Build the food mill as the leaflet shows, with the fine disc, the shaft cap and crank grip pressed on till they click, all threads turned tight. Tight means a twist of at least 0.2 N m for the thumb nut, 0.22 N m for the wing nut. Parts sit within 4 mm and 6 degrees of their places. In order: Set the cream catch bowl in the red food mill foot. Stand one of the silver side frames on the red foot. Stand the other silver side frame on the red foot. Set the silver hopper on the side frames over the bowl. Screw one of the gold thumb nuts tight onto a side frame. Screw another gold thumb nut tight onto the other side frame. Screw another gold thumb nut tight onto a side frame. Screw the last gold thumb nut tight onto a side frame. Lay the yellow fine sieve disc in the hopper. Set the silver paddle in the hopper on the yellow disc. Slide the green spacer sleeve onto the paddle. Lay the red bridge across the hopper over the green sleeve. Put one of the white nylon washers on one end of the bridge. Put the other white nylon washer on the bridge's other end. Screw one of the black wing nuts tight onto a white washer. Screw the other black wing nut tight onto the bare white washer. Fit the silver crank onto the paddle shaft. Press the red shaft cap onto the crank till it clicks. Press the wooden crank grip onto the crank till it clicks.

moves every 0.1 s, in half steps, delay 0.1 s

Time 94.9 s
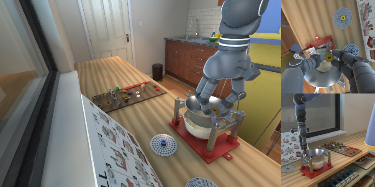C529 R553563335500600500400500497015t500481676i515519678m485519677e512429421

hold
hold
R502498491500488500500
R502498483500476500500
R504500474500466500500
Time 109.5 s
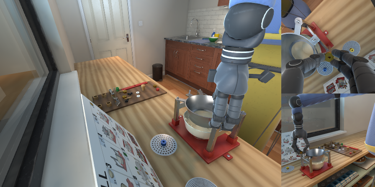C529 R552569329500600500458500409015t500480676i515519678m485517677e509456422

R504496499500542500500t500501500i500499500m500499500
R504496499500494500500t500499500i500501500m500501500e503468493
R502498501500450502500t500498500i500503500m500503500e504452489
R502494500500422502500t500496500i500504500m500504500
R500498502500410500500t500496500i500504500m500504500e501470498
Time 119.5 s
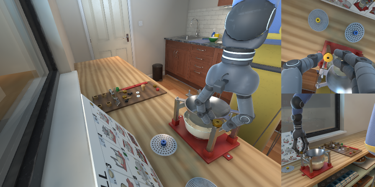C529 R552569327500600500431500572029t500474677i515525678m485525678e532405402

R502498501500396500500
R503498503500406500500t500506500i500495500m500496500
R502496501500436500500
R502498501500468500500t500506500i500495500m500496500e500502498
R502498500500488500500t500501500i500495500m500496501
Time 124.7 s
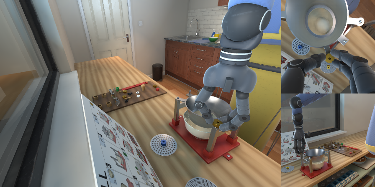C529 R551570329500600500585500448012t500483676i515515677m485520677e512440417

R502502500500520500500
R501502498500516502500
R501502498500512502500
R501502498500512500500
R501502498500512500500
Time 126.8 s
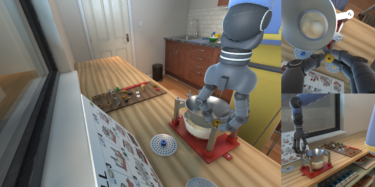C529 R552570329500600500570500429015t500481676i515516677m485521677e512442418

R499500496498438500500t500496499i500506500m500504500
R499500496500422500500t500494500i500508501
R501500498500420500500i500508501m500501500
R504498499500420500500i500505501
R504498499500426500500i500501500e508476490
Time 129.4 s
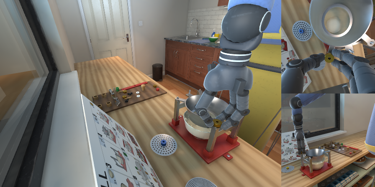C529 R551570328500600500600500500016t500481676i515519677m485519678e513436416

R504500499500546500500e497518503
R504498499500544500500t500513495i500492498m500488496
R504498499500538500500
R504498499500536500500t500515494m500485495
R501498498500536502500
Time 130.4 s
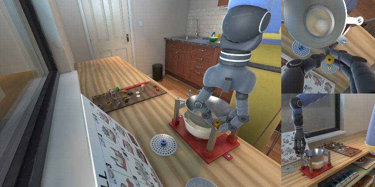C529 R551570329500600500583500445012t500482676i515513676m485522678e512442418

R501498498500510502500t500520491i500492497m500478491
R501498498500514500500
R501498498500522500500t500521491i500491497m500476491
R501498498500524500500e500504500
R501498496500520500500t500522490m500475490
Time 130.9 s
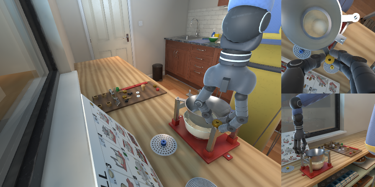C529 R551571329500600500576500435011t500483675i515512676m485522678e511444418

R501498496500514500500t500523489i500491496m500474489
R501498496500512502500
R501498496499512502500t500524488i500491496m500472488
R501498496498510500500
R500496498500508500500
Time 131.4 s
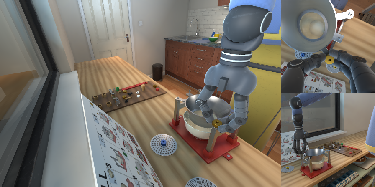C529 R552571329499600500567500426011t500483675i515511676m485522678e511444418

hold
hold
Rt500525488i500494498
hold
R502498500500500500500
hold
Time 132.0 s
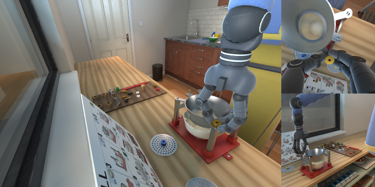C529 R551571329500600500565500424010t500483675i515510676m485522678e511445419

Rm500470487
R503498497
R504498499500500500500
hold
hold
hold
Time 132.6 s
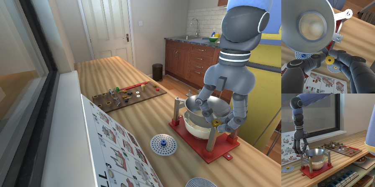C529 R552571330500600500566500425010t500483675i515510676m485522678e511445419

hold
R501498496t500513495i500497499m500484495
R501496494500502502500t500501500i500499500m500499500
Rt500499500i500501500m500501500
R501496494500494502500t500498500i500503500m500502500
R501498496500464500500t500497499i500504499m500503499
R501498496500434500500t500494500i500511501m500505500
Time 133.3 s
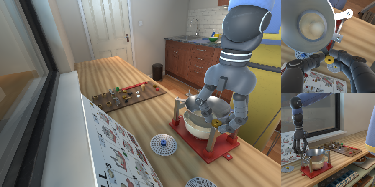C529 R551570329499600500569501427016t500480676i515512676m485525679e511444419

R501496496500418500500t500493500i500514502m500503500e506470492
R501496496500414500500t500495501i500514502m500499500
R501498498500414500500i500508501
R501498498500420500500i500501500e510470489
R504496499500450500500i500498500
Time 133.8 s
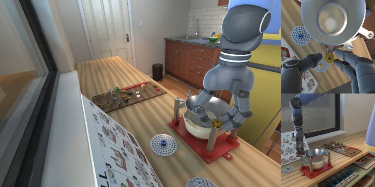C529 R551571328500600500600500492032t500473677i515528678m485526678e513438416

Rt500505500i500496500m500495500
Ri500490500m500494500
R502500500t500506500i500496500m500494500
R502500500500502500500t500505500i500495500m500494500
Rt500502499i500499500m500497499
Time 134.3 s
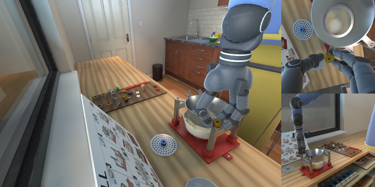C529 R551570328500600500600500506020t500478677i515521678m485521679e514434415

Rt500504498i500496499m500496498
Rt500507498i500494499m500494498
Rt500507498i500493498m500493498
R502498500500504502500t500507498m500493498
R502500500500510502500t500508497i500493498m500493498
R504500499498526500500t500509497i500493498m500492497
R502500501498540500500
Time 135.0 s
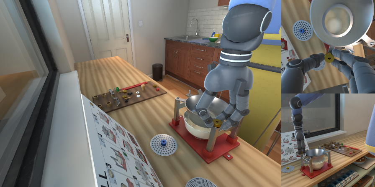C529 R551570328500600500600500502016t500480676i515519677m485519678e514435415

R502500501500544500500t500510496i500494498m500491497
R504498499500544502500
R504498499500540502500t500511495i500494498m500488496
R504498499500536500500
R502498500500536500500t500513495m500486495e495512505
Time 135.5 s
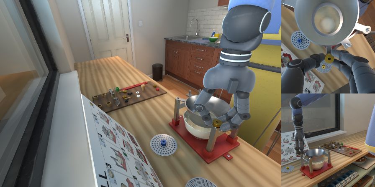C529 R551571329500600500594500467015t500481676i515516677m485520678e512440417

R501498498500534500500
R501498498499526502500t500514494i500495498m500484494
R501498498499516502500
R501498498500512500500t500515494i500495498m500482494
R501496496500510500500
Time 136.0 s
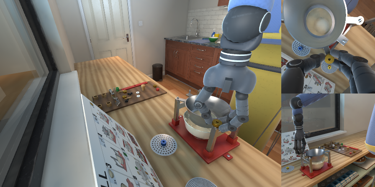C529 R551571329499600500584500445013t500482676i515515676m485521678e512442418

R501496496500510500500t500516493i500494498m500481493
R501496498500512500500
R501496498500518500500t500517493i500493498m500479492
R501496498500524502500
R501496498500522502500t500518492i500493497m500478491
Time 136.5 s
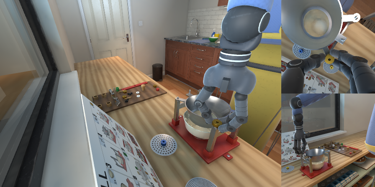C529 R551571329500600500577500437012t500482675i515514676m485521679e511443419

R501496496500516500500
R501496496500512500500t500520491i500493497m500477490
R501496498500510502500
R501496498500510502500t500521490i500492497m500475490
R501496496500510500500
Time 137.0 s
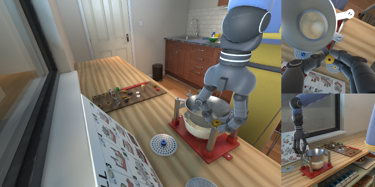C529 R551571329500600500568500427012t500482676i515513676m485521678e511445419

R501496496500508500500t500523489i500492497m500474489
hold
Rt500524488i500492497m500472488
hold
R504498499500500500500
hold
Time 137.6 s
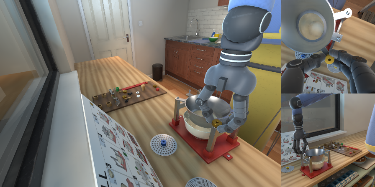C529 R552571329500600500565500424011t500482675i515512676m485521679e511446419

hold
hold
R504498499500500500500
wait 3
Rt500523489m500473488
R501496496t500512496i500496499m500486496
R499496494500502502500t500499500i500501500m500500501
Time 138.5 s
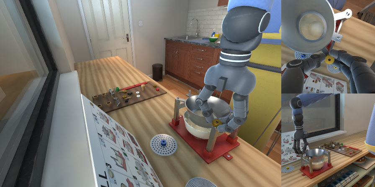C529 R552571329500600500566500425011t500482675i515512676m485521678e511446419

Rt500498500i500502500m500501500
R501496496499494502500t500498500i500503500m500502500
R499496496498464500500t500497499i500504500m500503499
R499496496500434500500t500495500i500509501m500505499
R499498496500416500500t500494500i500511501m500502499e509468487
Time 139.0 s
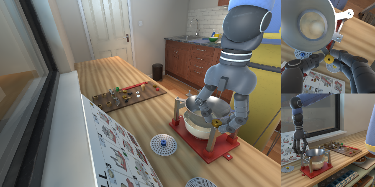C529 R551570329500600500572500431018t500478676i515515676m485524679e511445419

R501498496500414502500t500497501i500511502
R503496497500414500500t500498501i500506501
R503496497500420500500i500501500
R502496500500450500500i500499500
Rt500504500i500496500m500496500
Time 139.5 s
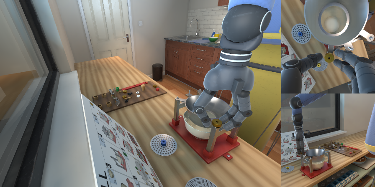C529 R551570328500600500600500498031t500473677i515527678m485526678e513437416

R504500499t500505500i500490500m500495500
Rt500505500i500495500m500495500
Rt500505500i500499500m500495500
Rt500504500i500501500m500495500
Rt500505498i500495499m500497499
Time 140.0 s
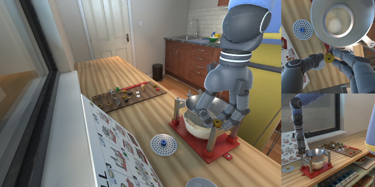C529 R551570328500600500600500506020t500478677i515521678m485521678e513436416

Ri500494498
R502498500500502500500t500507497i500492498m500495498
R502498500500504500500
R502498501500510500500t500508497m500494498
R504498501499524502500i500493498m500494498
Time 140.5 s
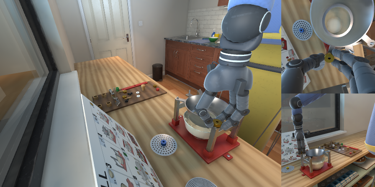C529 R551570328500600500600500504017t500480676i515519677m485520678e513437416

R504498501499540502500t500509497m500493498e497516503
R504498501500546500500t500510497
R502498500500544500500t500511496i500495499m500492497
R504498499500538500500i500495499m500490497
R503498497500536502500t500511496i500495499m500489496
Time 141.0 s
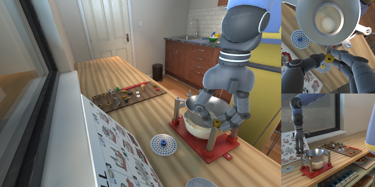C529 R551570329500600500595500470015t500481676i515516677m485521678e512440417

R503498497500536502500t500512495i500494498m500487495e498512500
R503498497500534500500t500513495m500486495
R502498500500524500500t500514495m500485495
R500498498500516500500t500514494m500484494
R500498498500512500500t500514494i500495498m500483494
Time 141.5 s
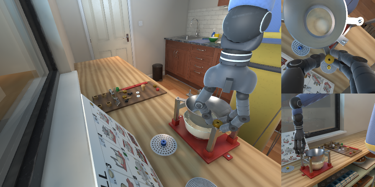C529 R552571329500600500584500446013t500482676i515514677m485522678e512443418

R501498498500510502500
R501498498500510502500t500515494i500494498m500481493
R501498496500512500500t500516493
R501498498500518500500
R500498498500522500500t500518492i500493498m500479492
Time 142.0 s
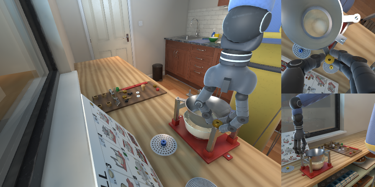C529 R552571329500600500578500438012t500482676i515513676m485521678e511444418

R501498498500520502500
R501496498500516502500
R501496496500512500500t500520491m500477491e500500500
R501498496500510500500
R501496498499510502500t500521490i500493497m500476490
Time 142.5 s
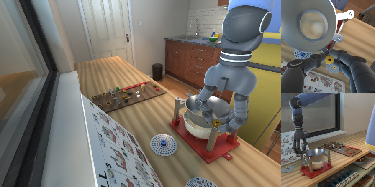C529 R552571329500600500569500427012t500482676i515512676m485522678e511446419

R501496498499510502500
Rt500523489i500493497m500474489
R500498498500504500500
hold
Rt500524488i500492497m500472488
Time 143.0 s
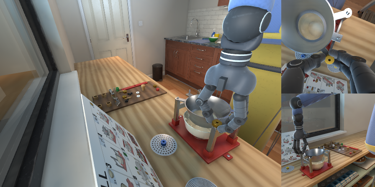C529 R552571329500600500565500424011t500482676i515511676m485522678e511446419

R502498500
hold
hold
hold
R501498496500498500500t500521490i500494498m500475490e503492495
R501496496t500509496i500498499m500489496e509480487
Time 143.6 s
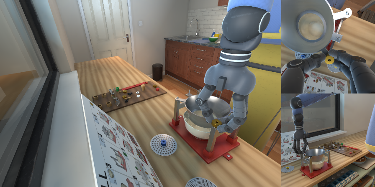C529 R552571329500600500564500424011t500483675i515510676m485522678e511446419

Rt500499500i500501500m500501500e509472487
R501496496500492502500t500498500i500502500m500502500
R499496496500464500500t500498500i500503500m500503500e509472487
R499498496500434500500t500497500i500504500m500503500
R499496496500416500500t500494500i500512501m500504500e506478492
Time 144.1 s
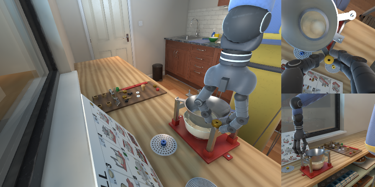C529 R551570329500600500577500436018t500479676i515513676m485525678e512440417

R501498498500412500500t500493500i500513501m500501500e503494495
R501496496500412500500t500496500i500512501
R501498498500420500500i500505501
R504498499500450502500i500500501
Rt500503501i500497501m500495500
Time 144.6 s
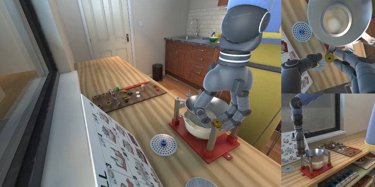C529 R551570328500600500600500504032t500472676i515528678m485527678e514434415

Rt500509500i500489500m500494499
R502500500500504500500t500504501i500494500m500494500
Rt500505500i500494500m500494500
Rt500504499i500496499m500497499
Rt500505498i500495498m500497498
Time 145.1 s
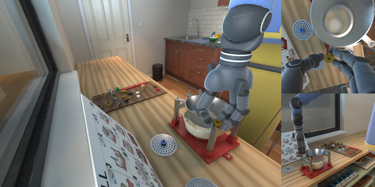C529 R551570328500600500600500505019t500479677i515521679m485520679e514434415

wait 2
R502498500500504500500m500497499
R502498501500510500500t500505498i500495499
R502498501500524500500t500506498i500495499m500496499
R504498501499538502500i500495499m500495499e497516503
R504498499499544502500t500507498
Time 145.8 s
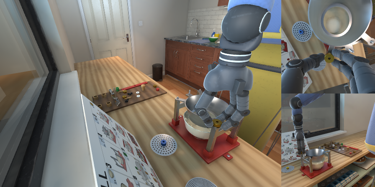C529 R551570328500600500600500497017t500480676i515519677m485520678e514435416

R504498499500544500500t500508497i500495499m500493498
R504498499500540500500t500508497m500492498
R504498499500536500500t500509497i500495499m500490497e499510502
R503498497500534500500t500510496m500489496
R503498497500532500500t500511496i500495498m500488496
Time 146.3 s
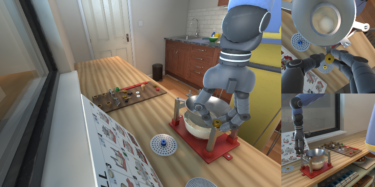C529 R551571329500600500592500461015t500481676i515516677m485521678e513438417

R501498498500526500500m500487495
R501498498500516502500t500512495i500495498m500486495
R501498498500512502500
R501496498500510500500t500513495m500485495
R501496498500510500500
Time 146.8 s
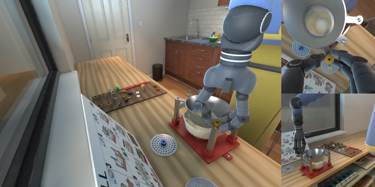C529 R552571329499600500583501444013t500482676i515515677m485521678e512440417

R501496498500510500500t500515494i500494498m500484494
R501496498500518500500
R501496498500526500500t500516494m500482494
R501496498499530502500
R501498498499528502500t500517493i500493498m500481493
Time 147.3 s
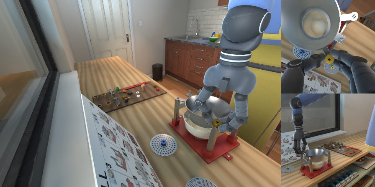C529 R552571329500600500574500433013t500482676i515514677m485521678e512442418

R501498498500518500500t500518492i500493497m500479492
hold
Rt500519491i500493497m500478491
hold
R502498500500500500500t500521490i500493497m500477490
hold
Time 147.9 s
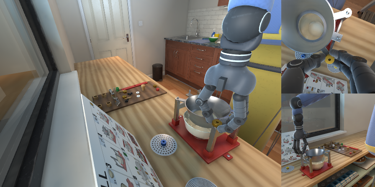C529 R552571329500600500565500424012t500482676i515513676m485522678e511444419

Rt500522490i500492497m500475490
hold
R504498499t500523489i500491496m500474489
hold
R502498500500500500500t500524488i500490496m500473488
hold
